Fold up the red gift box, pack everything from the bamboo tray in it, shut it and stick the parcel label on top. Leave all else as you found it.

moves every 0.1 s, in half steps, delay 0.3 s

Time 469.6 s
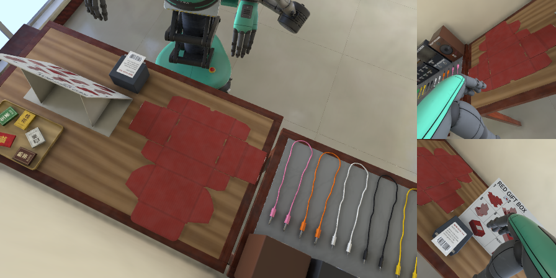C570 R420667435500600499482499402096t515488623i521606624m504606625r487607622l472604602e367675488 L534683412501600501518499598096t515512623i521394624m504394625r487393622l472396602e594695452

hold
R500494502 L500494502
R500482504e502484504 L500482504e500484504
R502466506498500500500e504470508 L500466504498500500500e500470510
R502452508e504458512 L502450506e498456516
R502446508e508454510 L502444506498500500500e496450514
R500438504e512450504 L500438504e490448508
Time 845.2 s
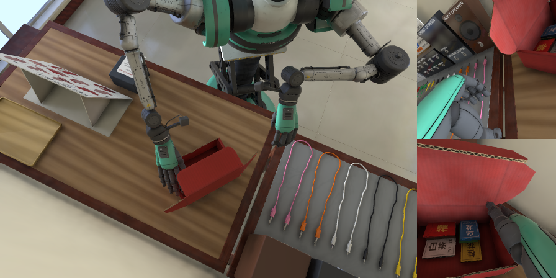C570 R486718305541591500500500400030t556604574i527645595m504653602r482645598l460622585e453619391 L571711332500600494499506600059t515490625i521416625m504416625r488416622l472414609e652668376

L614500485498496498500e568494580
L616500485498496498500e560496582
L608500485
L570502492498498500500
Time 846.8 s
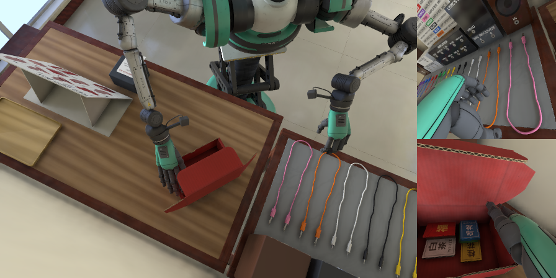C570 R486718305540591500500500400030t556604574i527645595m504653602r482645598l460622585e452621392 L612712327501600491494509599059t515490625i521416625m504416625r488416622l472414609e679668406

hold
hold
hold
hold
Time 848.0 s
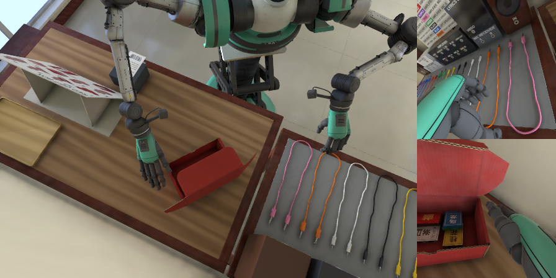C570 R470716310541591499500499400030t556604574i527645595m504653602r482645598l460622585e444625403 L612712327501600491494509599059t515490625i521416625m504416625r488416622l472414609e679668406

hold
R498494502e504490498 L500492500e498506500
R498478502e510468494 L500476502e494516504
R500456500498500500500e514446492 L500456502e488520508
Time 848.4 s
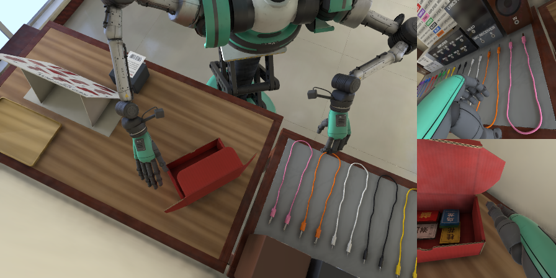C570 R467716311541591500500500400030t556604574i527645595m504653602r482645598l460622585e444626404 L612712327501600491494509599059t515490625i521416625m504416625r488416622l472414609e679668406

R500442500e516432492 L500444502498500500500e482514510
R500442502e516432490 L500444502e480508509
R500452502e514440490 L500452500e478504509
R500462500e510448488 L500462498e476506509
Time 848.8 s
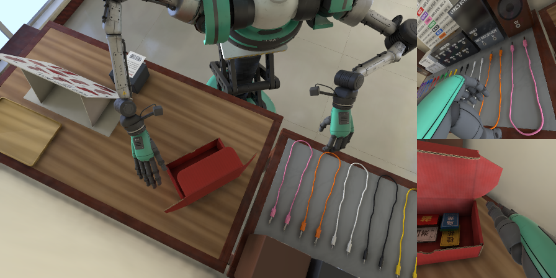C570 R467710311541591499500499400030t556604574i527645595m504653602r482645598l460622585e446620404 L612705327501600491494509599059t515490625i521416625m504416625r488416622l472414609e678670407

R502476498502500500500e506458484 L502476498502498500500e474510513
Re504474484 L500492498e476522511
R500500500 Le486520504
hold
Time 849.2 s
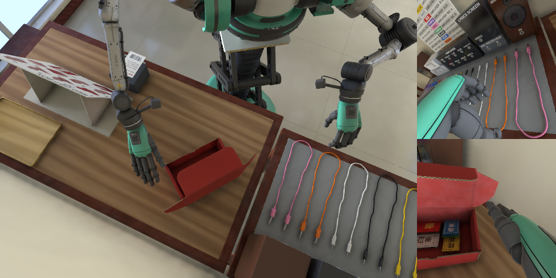C570 R467701311541591499500499400030t556604574i527645595m504653602r482645598l460622585e448608402 L612696327501600490495510599059t515490625i521416625m504416625r488416622l472414609e674671409

L500498500
hold
hold
Rt504497501i500497503
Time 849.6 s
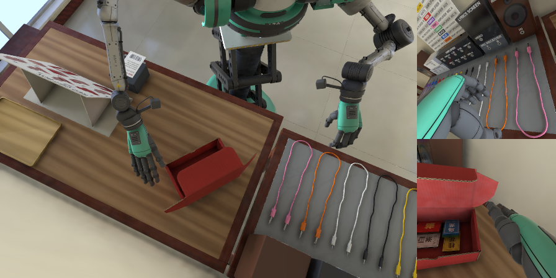C570 R467701311541591500500500400030t556604574i527645595m504653602r482645598l460622585e449605399 L612696327501600491494509599059t515490625i521416625m504416625r488416622l472414609e671674410

Rt519480512i498488512m500493507r501497503l500500501
Rt521451531i496480519m500483514r502487511l502497505
Rt499423544i495472521m500469518r503482515l506491511
Rt455409539i496472517m500468515r504476516l509488512
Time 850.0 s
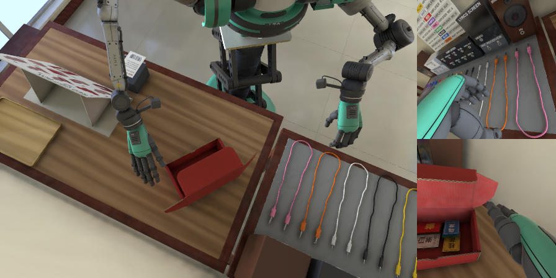C570 R467701311541591500500500400030t556604574i527645596m504653602r482645598l460622585e449605400 L612696327501600491494509599059t515490625i521416625m504416625r488416622l472414609e671674410

Rt441428521i498481510m500477509r503474513l509488510
Ri499492503m500484504
Rt483484498m500490502r501489504l502496503
Rt492494498l501498502
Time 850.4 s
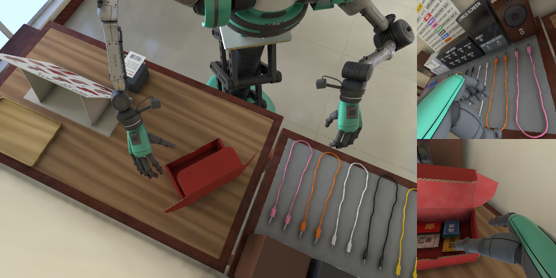C570 R467701311541591500500500400083t549516624i521609623m504619623r486622615l467613596e449605400 L612696327501600491494509599059t515490625i521416625m504416625r488416622l472414609e671674410

Rt496497499 B498503496
Rl501497502 B494511485
B488521470
B482531456
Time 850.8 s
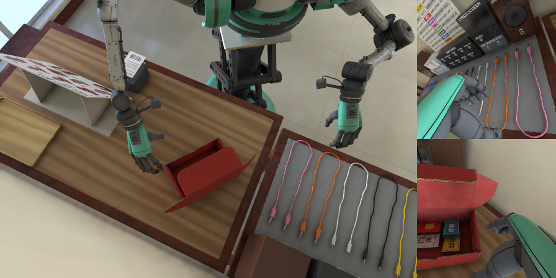C570 R467701311541591500500500400096t519489624i520601626m504607625r487607621l471607600e449605400 L612696327501600491494509599059t515490625i521416625m504416625r488416622l472414609e671674410

B478539446
B477543441
B477542441
B479538446
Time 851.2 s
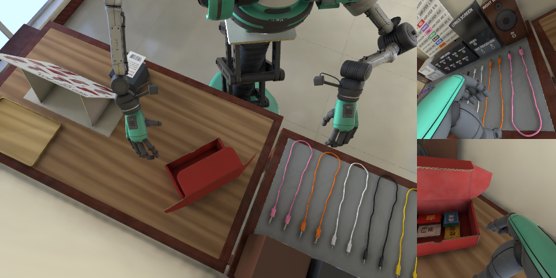C570 R463701326541591496491500400096t515488623i520601626m504606625r488607621l472604602e452605413 L608696329500600491503509600059t515490625i521416625m504416625r488416622l472414609e675674407

B482532455
R498502498 B488522469
B493511484
B498503487
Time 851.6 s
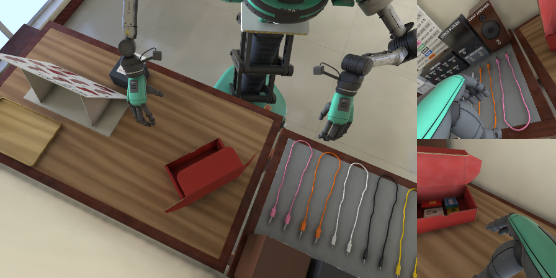C570 R461700354539591490476499403096t515488623i520601626m504606626r488607621l472604602e463605441 L605696334499600491518509598059t515490625i521416625m504416625r488416622l472414609e682674400

B499501476
B499501458
B497501444
B497501434
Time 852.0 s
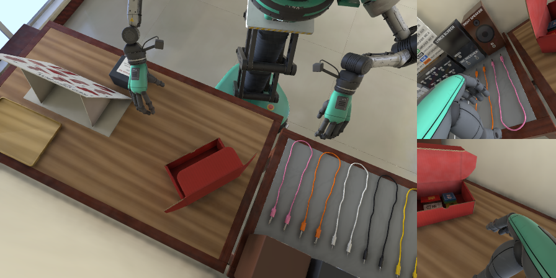C570 R461700362539591488471499404096t515488623i520601626m504606626r488607621l472604602e468605452 L604696335498600491523509597059t515490625i521416625m504416625r488416622l472414609e684674397

B497501430
B498501432
B498501441
B499501456
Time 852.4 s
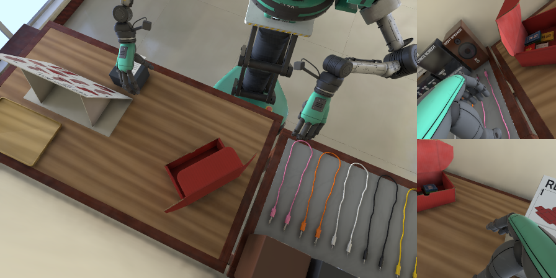C570 R446700385536591482455500411096t515488623i520601626m504606626r488607621l472604602e468605469 L582696334497600491539509592059t515490625i521416625m504416625r488416622l472414609e674674384

B499500474
hold
hold
hold
